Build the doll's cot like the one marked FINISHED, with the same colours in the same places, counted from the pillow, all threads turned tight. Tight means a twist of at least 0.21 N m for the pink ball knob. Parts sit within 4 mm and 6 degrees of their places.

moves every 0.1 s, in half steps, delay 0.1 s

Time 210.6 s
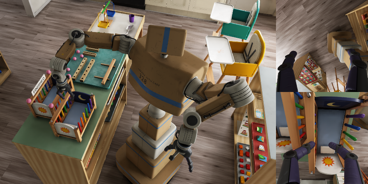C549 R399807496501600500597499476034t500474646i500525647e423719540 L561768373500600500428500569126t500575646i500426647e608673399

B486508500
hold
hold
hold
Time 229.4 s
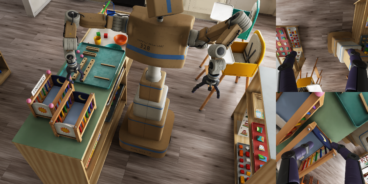C549 R405799529501600500582499557042t500470646i500529647e406713578 L612768477500600500404500528126t500575646i500426647e641673520

R425528584501468503500
R430530591501468503500
R436532593501468503500
R443530597499468502500
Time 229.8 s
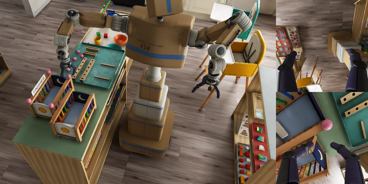C549 R390806546501600500568499573042t500470646i500529647e403720593 L612768477500600500404500528126t500575646i500426647e641673520

R450530600500468500500
R456530601500468500500
R462528604501468503500e513536566 Le499500497
R467528606501468503500e516522565
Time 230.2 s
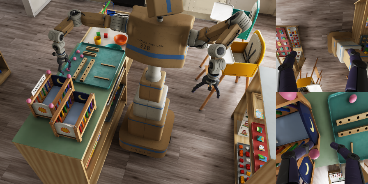C549 R379813567502600499550500587042t500470646i500529647e404730608 L612768477500600500404500528126t500575646i500426647e641673520

R469528612501470503500e517508561
R469532607501470503500e517494552
R470536605501470503500e512488539
R472548600501470503500
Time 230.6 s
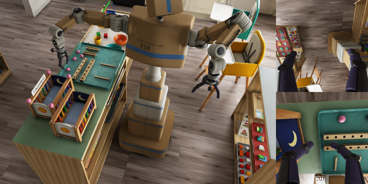C549 R372820589501600500530500595042t500470646i500529647e408732621 L612768477500600500404500528126t500575646i500426647e641673520

R476560588499474502500
R480578575499480502500
R485584555499484502500
R493572534
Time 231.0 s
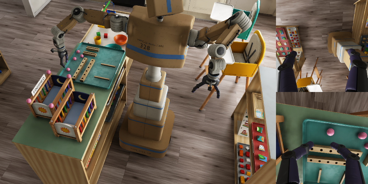C549 R366835606500600500514500599042t500470646i500529647e408732623 L612768477500600500404500528126t500575646i500426647e641673520

R499552517499496502500
R504526506
hold
hold
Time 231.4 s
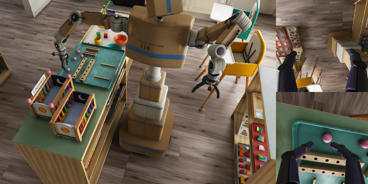C549 R366844609500600500510500599042t500470646i500529647e406734617 L612768477500600500404500528126t500575646i500426647e641673520

R502496501500500500500
hold
hold
hold
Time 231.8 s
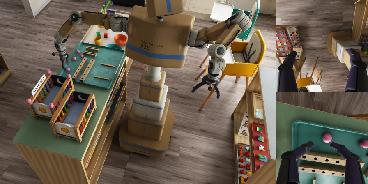C549 R366844609500600500511500599042t500470646i500529647e406734617 L612768477500600500404500528126t500575646i500426647e641673520

hold
R504496500
hold
R504496500
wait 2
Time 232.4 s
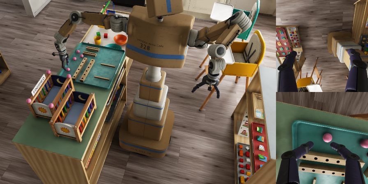C549 R366844609500600500510500599042t500470646i500529647e406734617 L612768477500600500404500528126t500575646i500426647e641673520

R502496501
R502498510t500502500i500496499
R503504526t500506499i500490498
R502522532501500503500t500502499i500496499
R501546521t500500501i500502501
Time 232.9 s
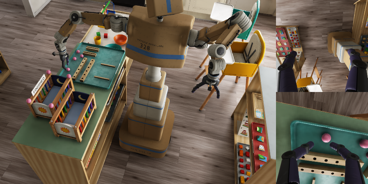C549 R366845611500600500511500599037t500472646i500526646e406734617 L612768477500600500404500528126t500575646i500426647e641673520

R501554507t500498501
R504544502
R505526503t500505500i500495500e500530482
R505510503i500495500e501516498
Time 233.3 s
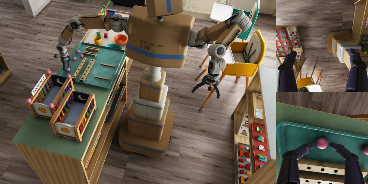C549 R366855613500600501510499599038t500472646i500527647e405740608 L612768476500600500404500528126t500575646i500426647e641673520

R504500502t500505500i500495500e501504503
Rt500505500i500495500
Rt500501500i500495500
Rt500505498i500491497
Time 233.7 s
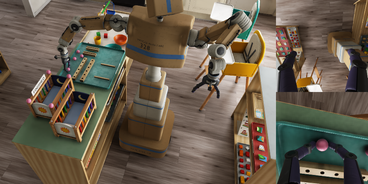C549 R366856613499600500511500599029t500477646i500523647e405742608 L612768477500600500404500528126t500575646i500426647e641673520

Rt500511495i500482493
Rt500518493i500476490
Rt500517494i500478491
R502492501i500477491 L504494502
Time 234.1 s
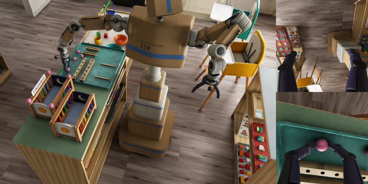C549 R366856613499600500511500599025t500479645i500520646e405742608 L612768477500600500404500528126t500575646i500426647e641673520

R502480501e502488505 L504482502e493478501
R502464501e504472506 L504464502e493460501
R503446504e503456508 L503450504e495448502
R504440502e500448509 L503444504e496450503
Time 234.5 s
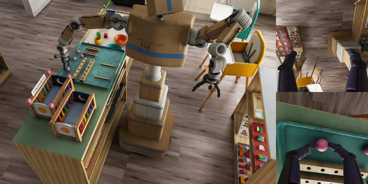C549 R366853613499600500511500599025t500479645i500520646e405738609 L612764477500600500404500528126t500575646i500426647e640669521

R504440502e500448509 L504442502e496450503
R504450502e501458503 L502450501e498454499
R502450501e502458501 L502452501e496454498
R503458499e501466498 L502462501e498458495
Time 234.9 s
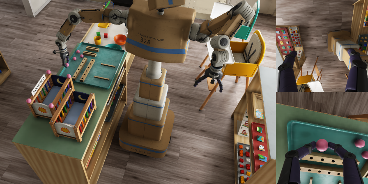C549 R366842613499600500510500599025t500479645i500520646e405727611 L612753477500600500404500528126t500575646i500426647e640659521

R504472502e504482497 L504476502e500468491
Le501486494
hold
R503498499498500499500 L504498502
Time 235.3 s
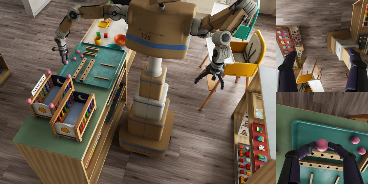C549 R366836614499600501511500599025t500479645i500520646e406722611 L612748477500600500404500528126t500575646i500426647e640652520

hold
hold
R501472494500498500500
R501448480500494500500
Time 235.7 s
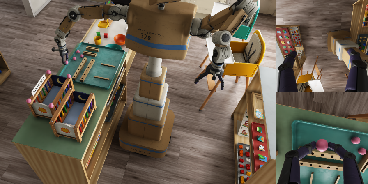C549 R366837613500600500511500599025t500479645i500520646e406723611 L612748477500600500404500528126t500575646i500426647e640653520

R498434453500488500500
R498432424500480500500
R497440403500474500500
R496452396500472500500
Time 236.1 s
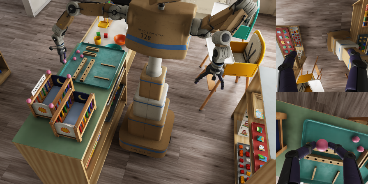C549 R365825604499600500502500600025t500479645i500520646e405714613 L612748477500600500404500528126t500575646i500426647e640653520

R500464389501470498500
R507468388501470498500
R520468388500468500500
R529466392500468500500
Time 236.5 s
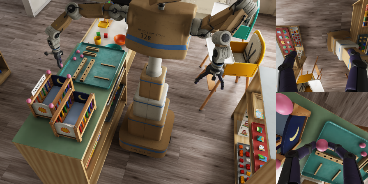C549 R365818582500600500482500598025t500479645i500520646e404717606 L612748477500600500404500528126t500575646i500426647e640653520

R538468396500468500500
R546468398500468500500
R553468399500468500500
R555468402500470500500
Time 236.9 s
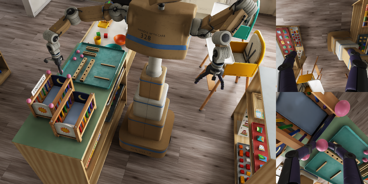C549 R372811559500600500459500591025t500479645i500520646e403720597 L612748477500600500404500528126t500575646i500426647e640653520

R562470403500470500500e502494435
R565470405500470500500e505486429
R564470411500470500500e508480431
R559472422500474500500e510480432
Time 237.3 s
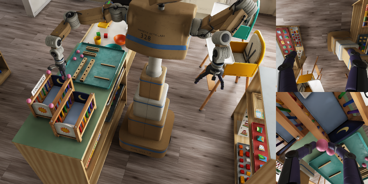C549 R383806539499600500440500580025t500479645i500520646e404719585 L612748477500600500404500528126t500575646i500426647e640653521

R547478438500480500500e511480443
R533484463500486500500e509484462
R518490484
R508494497
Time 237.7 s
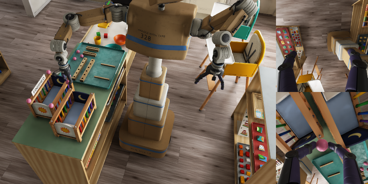C549 R393802526499600500429499570025t500479645i500520646e406715575 L612748476500600500404500528126t500575646i500426647e640653521

hold
R501498503
R502502501
R503520499
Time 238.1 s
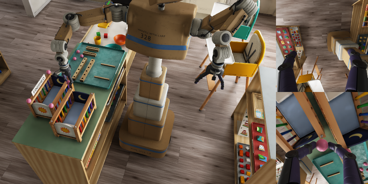C549 R394801525499600500428500570025t500479645i500520646e406715574 L612748477500600500404500528126t500575646i500426647e640653521

R501538498e507510481
R501548498
R501544498
R502534501
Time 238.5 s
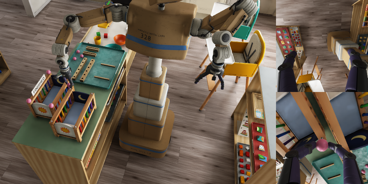C549 R393808524500600500428500570025t500479645i500520646e407717571 L612748477500600500404500528126t500575646i500426647e640653521

R504520502
R503508504
hold
hold
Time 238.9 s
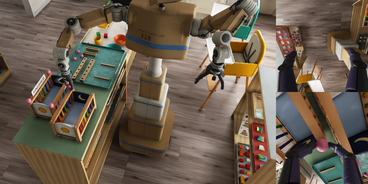C549 R393814524499600500428500570024t500480645i500520646e408719570 L612748477500600500404500528126t500575646i500426647e640653521

Rt500509497i500487495
Rt500508498
R503492504i500490497
R503488504t500497504i500505506
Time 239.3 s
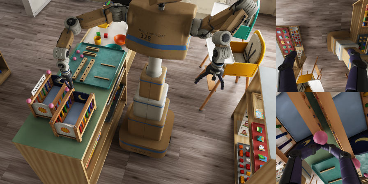C549 R393814524499600500428500570000t500492642i500504641e408719570 L612748477500600500404500528126t500575646i500426647e640653521

R504486506t500497504i500505505
Rt500499503i500503504
Rt500503501i500498501
Rt500505500i500496500
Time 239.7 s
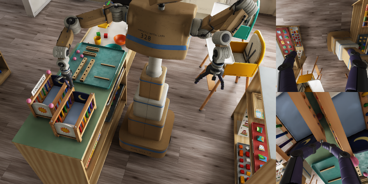C549 R393813525499600500428500570002t500489646i500508646e407719571 L612748477500600500404500528126t500575646i500426647e640653521

Rt500502499i500497499
Rt500509496i500488494
hold
Rt500504499i500495498
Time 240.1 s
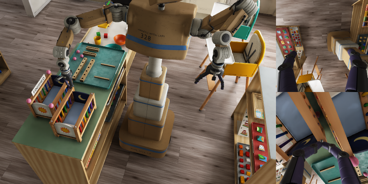C549 R393813525499600500428500570000t500492646i500506646e407719571 L612748477500600500404500528126t500575646i500426647e640653521

hold
R502494501t500502499i500496499
R502488501t500497499i500502499
R504480502t500488500i500512500
R503478504t500484500i500519500
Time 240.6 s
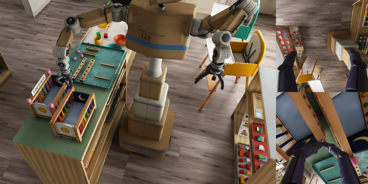C549 R393812525499600500428500570000t500492646i500506646e407718571 L612748477500600500404500528126t500575646i500426647e640653521

R501480503t500484501i500518501
Rt500491500
Ri500505500
R504496502i500501500
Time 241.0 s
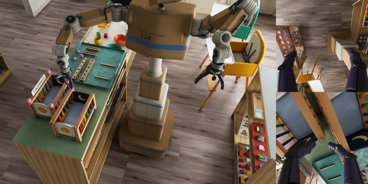C549 R393809525499600500428500570032t500475646i500524647e407717572 L612748477500600500404500528126t500575646i500426647e640653521

hold
hold
B503502497
B508504492
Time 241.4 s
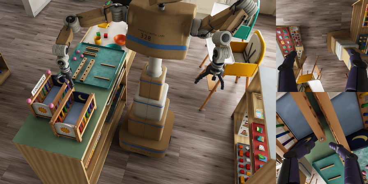C549 R394809525499600500428500570034t500474646i500525647e407717572 L612748477500600500404500528126t500575646i500426647e640653521

B514507486
B520510481
B526513476
B531515472
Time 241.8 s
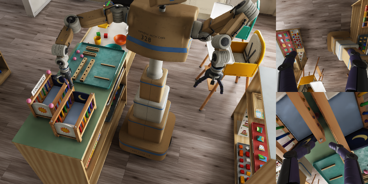C549 R393809525499600500432500573034t500474646i500525647e408717571 L608748467500600500405500532126t500575646i500426647e639653511

B535517467
B539519463
B544521460
B545521459
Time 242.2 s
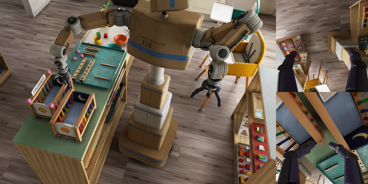C549 R390809523499600500439500579034t500474646i500525647e410717568 L599748445500600500409500541126t500575646i500426647e635653487

B546522457
B547522456
B547522457
B547522457
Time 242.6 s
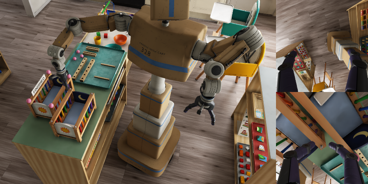C549 R387809521499600500449500586034t500474646i500525647e412717564 L586748418500600500414500552126t500575646i500426647e626653457

B544521459
B540519462
B536518466
B533516469
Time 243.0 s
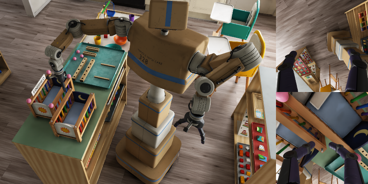C549 R384809520499600500459500591034t500474646i500525647e414717560 L569748395500600500421500561126t500575646i500426647e614653429

B528514474
B522511479
B517508484
B511505490
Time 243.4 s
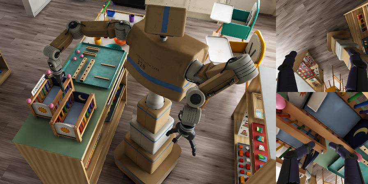C549 R383809520499600500466500594034t500474646i500525647e415717558 L558748381500600500426500567126t500575646i500426647e604653411

hold
hold
hold
R504496497500516500500
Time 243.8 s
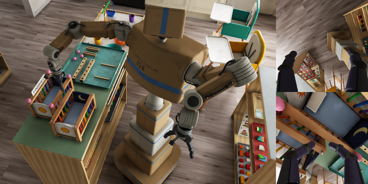C549 R382809520499600500467500594034t500474646i500525647e415717557 L556748380500600500426500568126t500575646i500426647e602653407

R502496492500536500500
R501494485500562500500
R501492485500578500500
R503490484500588500500e497496479
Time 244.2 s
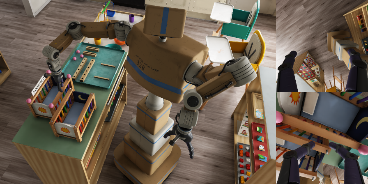C549 R382808518500600500498500600034t500474646i500525647e415717555 L556748380500600500426500568126t500575646i500426647e601653406

R503490484500590500500e498492477
R501488483500592500500e497492474
R501490483500592500500e497494474
R501492483500592500500e497496474
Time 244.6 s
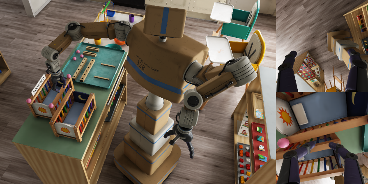C549 R382807515500600500558500582034t500474646i500525647e414716552 L556748380500600500426500568126t500575646i500426647e601653407

R501492483500592500500e501496479
R502490481500590500500e501494479
R503490484499590502500e499494479 Le495502497
R502490486500588500500e501496479
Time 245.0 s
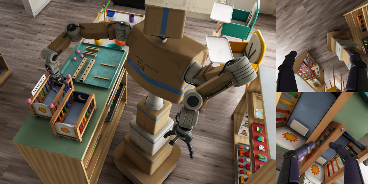C549 R381806511500600500595500530034t500474646i500525647e414715548 L556748380500600500426500567126t500575646i500426647e602653407

R502490486498582499500e498496477
R502496490500562500500e501500483
R502494492500540500500
R504494497500520500500
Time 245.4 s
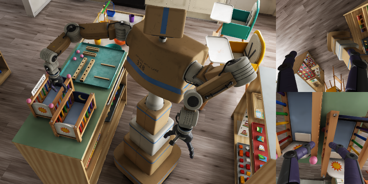C549 R381805508500600500598500479034t500474646i500525647e414714546 L556748380500600500426500568126t500575646i500426647e601653406

hold
hold
hold
R508504479500498500500
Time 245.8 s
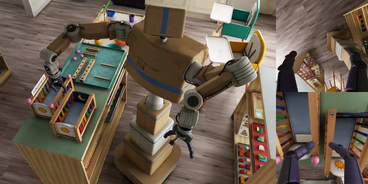C549 R382805508500600500596500474034t500474646i500525647e414714545 L556748380500600500426500568126t500575646i500426647e601653406

R513514455
R519526432500498500500
R521536424500496500500t500501500i500498500
R517548442t500504499i500493498
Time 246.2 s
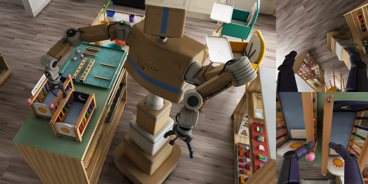C549 R384809498501600500597499475034t500474646i500525647e415717537 L556748380500600500426500568126t500575646i500426647e601653406

R511556468t500505500i500495500
R506548492499500502500t500505500i500495500
R504534502t500504501i500497501
R503516504t500504500i500496500
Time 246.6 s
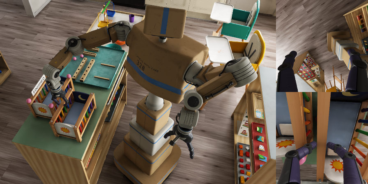C549 R385819491501600500597500476024t500479646i500519646e418724526 L556748380500600500426500568126t500575646i500426647e602653407

Rt500502500i500495500
Rt500505498i500492497
Rt500514494i500480491
Rt500522490i500470484
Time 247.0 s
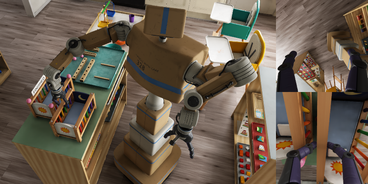C549 R385821491500600500597500476020t500481646i500518647e419725526 L556748380500600500426500568126t500575646i500426647e602653406

Rt500522490i500469484
R504496502t500522490i500469484
hold
hold
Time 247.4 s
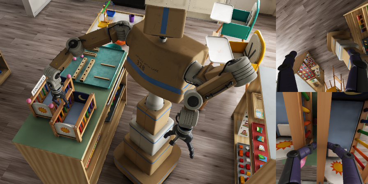C549 R385821491500600500597500476018t500482645i500517646e419725526 L556748380500600500426500568126t500575646i500426647e602653406

R506496501
R511496501
R513496500
R516496499
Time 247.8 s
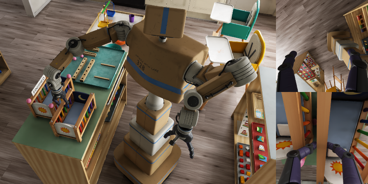C549 R386821491500600500597500476018t500482646i500516646e419725526 L556748380500600500426500568126t500575646i500426647e602653406

R520496496
R521498497
R521498497
R521496497
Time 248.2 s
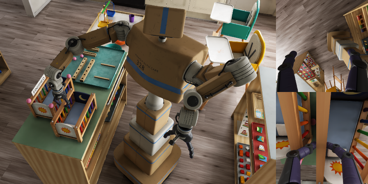C549 R388821491500600500597500476018t500481646i500515646e418725528 L556748380500600500426500568126t500575646i500426647e602653407

R521496497
R521496497
R517496497
R514498498
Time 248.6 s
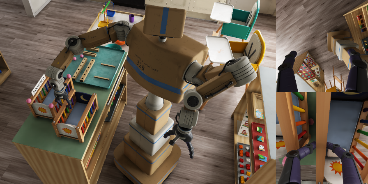C549 R390821490500600500597500476018t500481646i500515646e418725529 L556748380500600500426500568126t500575646i500426647e602653406

R509498500
hold
hold
hold
R504496502
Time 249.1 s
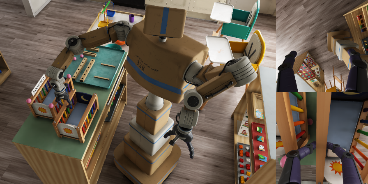C549 R391821490500600500597500476018t500481646i500515646e418725529 L556748380500600500426500568126t500575646i500426647e602653406

R504494502
R502490501
R502486501
R501482503
R504482502
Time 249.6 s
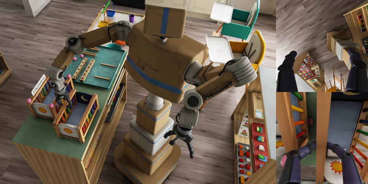C549 R391820490500600500597500476018t500481646i500515646e418724529 L556748380500600500426500568126t500575646i500426647e602653406

R504484502
R504486502
R502484501
R502484501
